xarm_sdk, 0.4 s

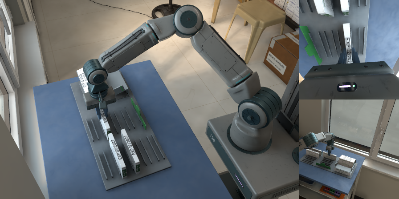R 560 -270 80, 0 -1 -100, 100 5 0, 15. Base. Camera 648 541 976, -23 -66 -71, -94 34 0
arm.set_servo_cartesian([559.6, -269.9, 79.9, -180.0, 0.8, 92.7])
arm.set_gripper_position(115)
base.move(0.0, 0.0, 0.0)

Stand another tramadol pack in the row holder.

arm.set_servo_cartesian([560.1, -269.1, 103.7, -180.0, 0.8, 92.8])
arm.set_gripper_position(82)
